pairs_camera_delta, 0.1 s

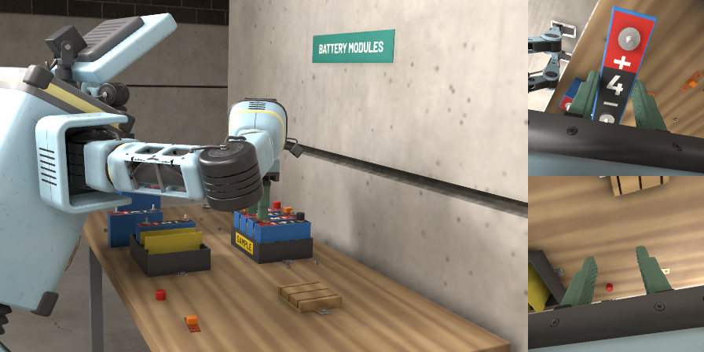R -15 76 1300, -3 99 16, 42 16 -89, 48. L -448 -34 1807, -4 98 17, 70 -10 70, 40. Base. Camera 495, 3 -98 -17

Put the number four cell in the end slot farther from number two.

R: position x=+0 y=-1 z=-1 rotation rx=+0.2 ry=+0.0 rz=-0.1 | L: position x=+34 y=-18 z=-56 rotation rx=+0.5 ry=-9.8 rz=-2.1 grip=-10
